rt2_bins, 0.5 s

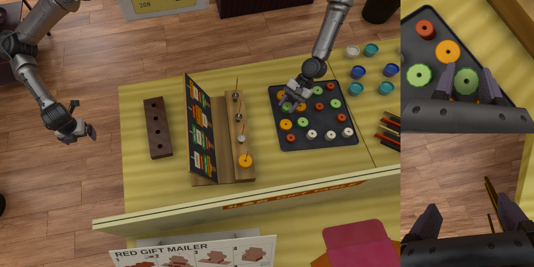R 376 -413 88, 0 0 -100, 0 100 0, 94. L 369 414 61, 41 -53 -74, -79 -61 0, 40. Base. Camera 877 36 1047, -41 1 -91, 15 99 -5

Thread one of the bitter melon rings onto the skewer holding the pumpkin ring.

0 128 128 128 128 128 128 0 176 77 190 129 128 88 155 128 128 128
